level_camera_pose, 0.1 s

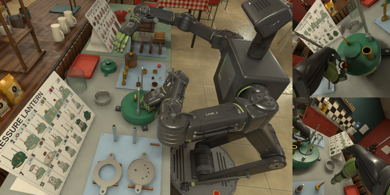R -74 556 903, -19 92 -34, -43 -39 -81, 96, tips 15 -12 123, 21 106 124, 4 106 125, -13 107 122, -28 104 102. L 57 726 650, -3 100 -1, 100 3 8, 15, tips 17 -25 107, 18 -66 108, 6 -44 64, -10 -42 58, -22 -41 52. Base. Camera 808, 4 71 71, 100 -5 0
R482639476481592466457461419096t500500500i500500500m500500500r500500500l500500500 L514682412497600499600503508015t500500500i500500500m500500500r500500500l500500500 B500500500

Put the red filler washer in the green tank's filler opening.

L514683412497600499600503508000t500497498i501505498r500501501l501500501
